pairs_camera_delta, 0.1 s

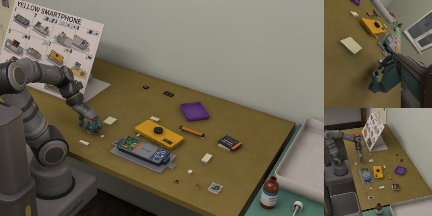R -254 81 1692, -5 84 54, 85 32 -42, 14, tips 14 21 90, 14 58 91, 5 37 62. Base. Camera 991, 6 -85 -53

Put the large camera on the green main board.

position x=+0 y=+0 z=+0 grip=-4 thumb thumb_x=+0 thumb_y=+4 thumb_z=+0 index index_x=+1 index_y=-3 index_z=+0 middle middle_x=+0 middle_y=+0 middle_z=+1
